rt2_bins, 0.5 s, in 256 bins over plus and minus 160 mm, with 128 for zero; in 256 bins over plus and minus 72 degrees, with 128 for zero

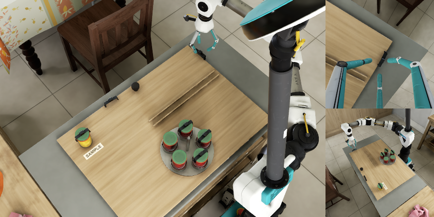R 723 -337 89, -1 1 -100, 0 -100 -1, 55, tips 0 -34 199, 29 17 199, -30 17 199. Base. Camera 33 515 1461, 36 -32 -88, -67 -75 0

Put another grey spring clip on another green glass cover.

0 130 125 125 128 129 130 174 128 128 128 128 128 128 128 128 128 128 128 128
